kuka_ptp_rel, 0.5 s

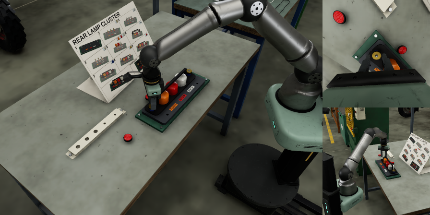R joints 2 45 21 76 -17 62 4, 650 116 74, 0 0 -100, 30 -95 0, 35. Torso joints 461. Base. Camera 566 834 810, 5 -69 -73, -100 -7 1

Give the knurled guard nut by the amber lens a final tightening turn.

PTP_REL {A1 -0.12, A2 1.06, A3 -0.41, A4 0.73, A5 -0.31, A6 -1.79, A7 0.18}
